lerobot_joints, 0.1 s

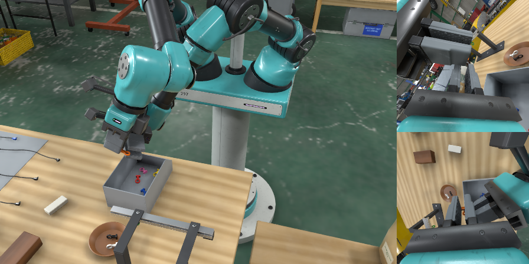R joints -23 51 73 -47 68 130, 769 -90 194, 22 -35 -91, -98 -10 -20, 11. L joints -28 63 95 -124 92 -102, 748 -58 164, 83 55 5, 26 -31 -91, 12. Camera 1268 272 693, -74 -25 -62, -32 95 -1
{"right_j1.pos": -22.7, "right_j2.pos": 51.0, "right_j3.pos": 73.1, "right_j4.pos": -46.6, "right_j5.pos": 67.9, "right_j6.pos": 129.7, "right_grip.pos": 12, "left_j1.pos": -27.8, "left_j2.pos": 63.1, "left_j3.pos": 94.8, "left_j4.pos": -123.8, "left_j5.pos": 91.6, "left_j6.pos": -102.1, "left_grip.pos": 13}

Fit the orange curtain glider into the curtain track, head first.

{"right_j1.pos": -22.7, "right_j2.pos": 51.0, "right_j3.pos": 73.1, "right_j4.pos": -46.6, "right_j5.pos": 68.0, "right_j6.pos": 129.7, "right_grip.pos": 0, "left_j1.pos": -27.2, "left_j2.pos": 63.2, "left_j3.pos": 93.8, "left_j4.pos": -124.8, "left_j5.pos": 90.9, "left_j6.pos": -102.7, "left_grip.pos": 13}
